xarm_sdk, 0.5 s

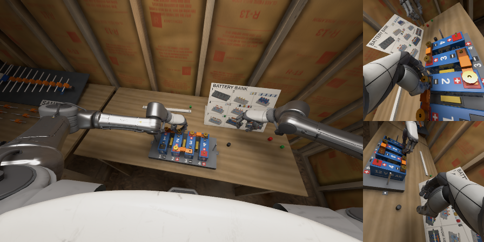R 506 -300 193, 1 0 -100, 55 83 1, 29, tips 15 28 134, 26 73 135, 7 73 135, -11 44 71. L 494 56 126, 1 1 -100, -39 92 1, 14, tips 16 -35 133, 27 -65 134, 7 -66 134, -11 -44 63. Base. Head 5 55. Camera 127 7 761, 57 5 -82, 9 -100 0
right.set_servo_cartesian([505.8, -299.5, 193.4, 179.7, 0.3, 146.3])
right.set_gripper_position(234)
right.move_thumb(14.9, 28.3, 134.4)
right.move_index(25.7, 73.1, 135.2)
right.move_middle(6.6, 73.0, 135.2)
right.move_ring(-10.9, 43.6, 71.2)
left.set_servo_cartesian([494.4, 55.5, 126.0, 179.5, 0.7, -156.8])
left.set_gripper_position(117)
left.move_thumb(16.1, -34.9, 133.1)
left.move_index(26.5, -64.6, 134.0)
left.move_middle(7.3, -66.0, 134.2)
left.move_ring(-10.6, -44.5, 63.2)
base.move(0.0, 0.0, 0.0)
head.move(5.3, 55.1)

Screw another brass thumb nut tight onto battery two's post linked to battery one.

right.set_servo_cartesian([505.4, -301.2, 193.1, 179.7, 0.3, 146.3])
right.set_gripper_position(233)
right.move_thumb(15.1, 28.3, 134.4)
right.move_index(26.0, 73.4, 135.7)
right.move_middle(6.4, 73.6, 135.2)
right.move_ring(-11.0, 43.6, 70.4)
left.set_servo_cartesian([496.4, 56.0, 126.0, 179.9, 0.3, -203.6])
left.set_gripper_position(2)
left.move_thumb(18.4, -69.5, 117.5)
left.move_index(22.5, -48.0, 127.3)
left.move_middle(5.5, -48.6, 125.6)
left.move_ring(-10.6, -47.1, 60.1)
base.move(-0.2, -0.1, 0.0)
head.move(5.4, 55.1)
